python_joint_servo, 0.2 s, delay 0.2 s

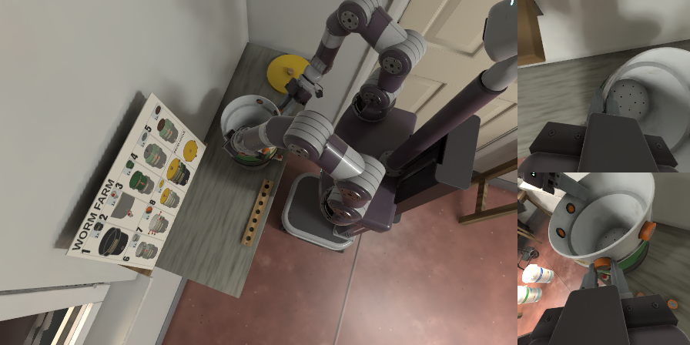R joints 19 2 58 115 -83 -51 26, 357 -110 275, 40 68 -61, 71 -65 -26, 26. L joints -11 9 43 99 -85 -6 77, 493 83 285, 47 -19 -86, -36 -93 2, 9. Torso joints 807. Base. Camera 225 455 1310, 12 -28 -95, -94 -35 -2
right.servo_j([0.337, 0.029, 1.010, 2.006, -1.456, -0.894, 0.460])
right.gripper.move(0.026)
left.servo_j([-0.187, 0.154, 0.752, 1.723, -1.486, -0.104, 1.339])
left.gripper.move(0.009)
torso.move(0.807)
base.move(0.000, 0.000, 0.000)

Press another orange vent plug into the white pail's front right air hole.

right.servo_j([0.334, 0.035, 1.013, 1.998, -1.448, -0.898, 0.456])
right.gripper.move(0.000)
left.servo_j([-0.184, 0.165, 0.742, 1.719, -1.492, -0.103, 1.332])
left.gripper.move(0.000)
